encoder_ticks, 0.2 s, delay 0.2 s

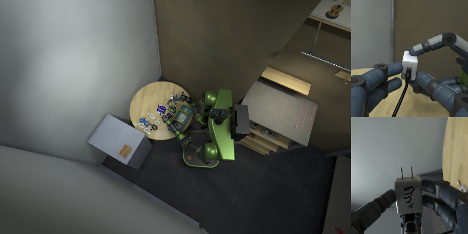R joints 66 -16 99 134 -78 69, 413 -463 223, 100 2 0, 0 0 -100, 29, tips 0 -24 145, 12 22 146, -12 21 146. L joints -46 30 57 87 -78 0, 419 -414 225, 10 -99 -7, -99 -10 0, 18, tips 0 18 145, 12 -17 146, -12 -17 147. Torso joints 382. Base. Camera 333 453 1984, 2 -36 -93, -100 -7 1
2800,1867,3169,3573,1163,2836,29,0,-24,145,12,22,146,-12,21,146,1520,2387,2700,3041,1164,2050,18,0,18,145,12,-17,146,-12,-17,147,382,0,0,2048

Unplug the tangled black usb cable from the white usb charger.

2800,1867,3169,3573,1163,2836,14,0,-1,136,12,0,137,-12,-1,138,1518,2391,2694,3044,1167,2045,13,0,14,145,12,-13,146,-12,-13,147,382,0,0,2048
